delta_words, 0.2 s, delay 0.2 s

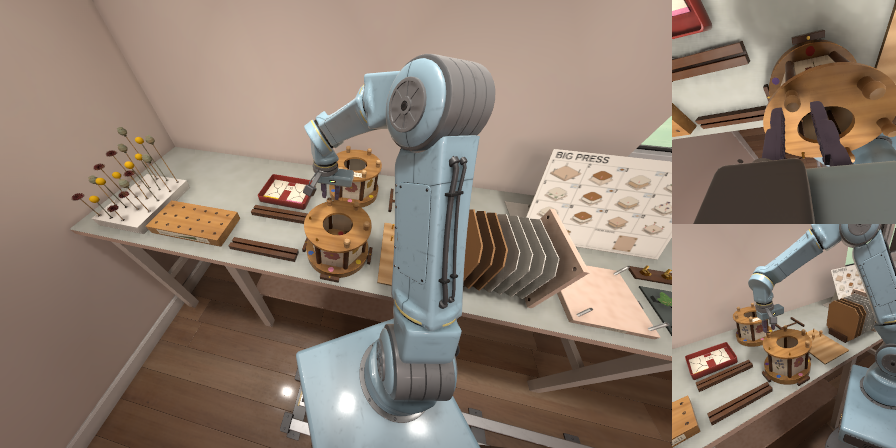R -29 475 539, 0 100 1, 98 1 -21, 27. Base. Head -18 49. Camera 1458, 0 75 66, 100 0 0

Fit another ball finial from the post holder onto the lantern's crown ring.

R down 24 tipaway 0 B500500500
